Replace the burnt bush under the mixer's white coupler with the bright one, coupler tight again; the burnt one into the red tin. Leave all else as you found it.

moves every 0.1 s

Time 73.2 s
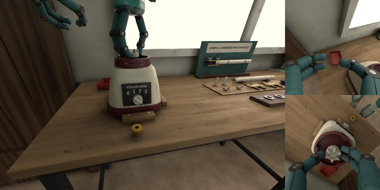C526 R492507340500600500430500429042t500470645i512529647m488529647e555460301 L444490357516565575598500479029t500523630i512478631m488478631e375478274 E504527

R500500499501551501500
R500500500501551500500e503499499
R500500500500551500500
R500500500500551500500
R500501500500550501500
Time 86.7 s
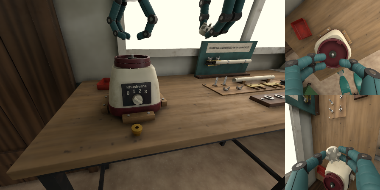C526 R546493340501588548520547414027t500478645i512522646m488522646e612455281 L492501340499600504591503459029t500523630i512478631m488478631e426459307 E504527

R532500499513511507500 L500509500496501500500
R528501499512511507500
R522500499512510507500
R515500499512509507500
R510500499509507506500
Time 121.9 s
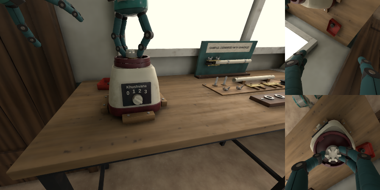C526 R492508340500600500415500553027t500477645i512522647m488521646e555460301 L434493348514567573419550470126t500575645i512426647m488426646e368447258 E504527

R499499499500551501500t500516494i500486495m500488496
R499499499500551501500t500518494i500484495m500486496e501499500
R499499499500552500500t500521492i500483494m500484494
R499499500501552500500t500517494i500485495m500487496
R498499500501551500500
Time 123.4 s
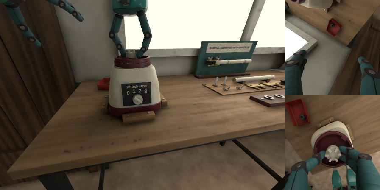C526 R492508340499600500598501481032t500475645i512524647m488524647e555462301 L434492348514567573419550470126t500575645i512426647m488426646e368447258 E504527

Rt500496500i500504500m500503500
Rt500495500i500505500m500506500
Rt500498500m500504499
R500500500500497500500t500499500i500502499
R500500500500479500500
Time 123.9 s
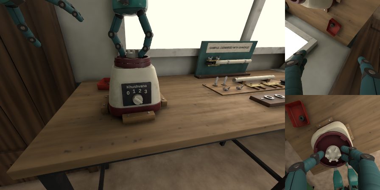C526 R492508340500600500598501482042t500470645i512529647m488529646e555462301 L434493348514567573419550470126t500575645i512426647m488426646e368447258 E504527

R500500499500460499500e500496500
R500500499500451499500
R500500500499449500500
R501501500499449500500
R501500500500449500500
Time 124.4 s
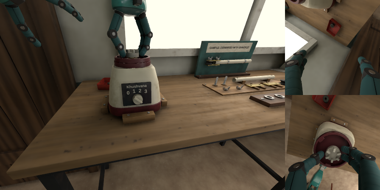C526 R492508339500600500577500564042t500470645i512529646m488529646e555461301 L434492348514567573419550470126t500575645i512426647m488426646e368447258 E504527

R500500500500449500500e502497499
R500500499500449500500
R500500500500449500500
R501501500500449500500
R501500500500449500500
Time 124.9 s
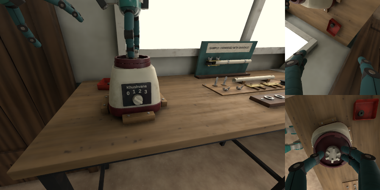C526 R492508339500600500492500600042t500470645i512529646m488529646e555461301 L434493348514567573419550470126t500575645i512426647m488426646e368447258 E504527

R501499500500449500500e500497501
R500499500500449500500
R500500501500449500500
R500500501500450499500
R500500500500449499500e499497500
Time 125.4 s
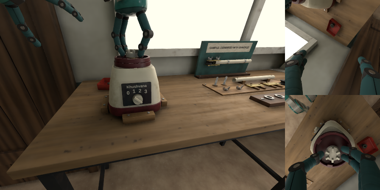C526 R492508340500600500414500550042t500470645i512529646m488529646e555461301 L434492348514567573419550470126t500575645i512426647m488426646e368447258 E504527

R500500500500449500500
R500500500499449500500
R500500501500449500500
R500500501500449500500
R500500500500449500500e500496500
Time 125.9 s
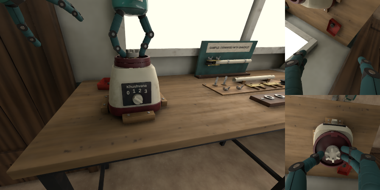C526 R492508340500600500409500458042t500470645i512529646m488529646e555461301 L434492348514567573419550470126t500575645i512426647m488426646e368447258 E504527

R500500500500449500500
R500499500500450500500
R500500500500450499500t500504500i500497500m500497500
R499500501500449499500t500505500i500490500m500490500
R499500500500452500500t500505500
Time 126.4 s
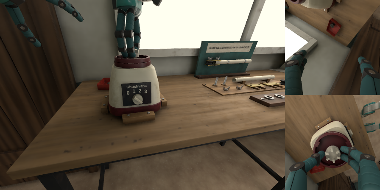C526 R492508340500600500483500401036t500473645i512526646m488526646e555460301 L434493348514567573419550470126t500575645i512426647m488426646e368447258 E504527

R500500500500470500500t500505500i500496500m500496500
R501500500500490500500t500505498i500497499m500498499
Rt500517494i500489496m500490496
R500500500t500526489i500480493m500480493
R500499500500504500500t500529487i500477492m500478492e500496500
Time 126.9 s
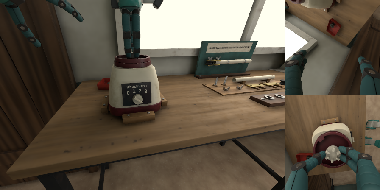C526 R492508340500600500509500400028t500477645i512522646m488521646e555461301 L434493348514567573419550470126t500575645i512426647m488426646e368447258 E504527

R500499500500521500500t500529487i500477492m500478492e501496499
R501498500500540500500
R501498500500549500500t500527488i500478492m500480493
R501498499501551500500i500479492
R501498499501551500500e502498500
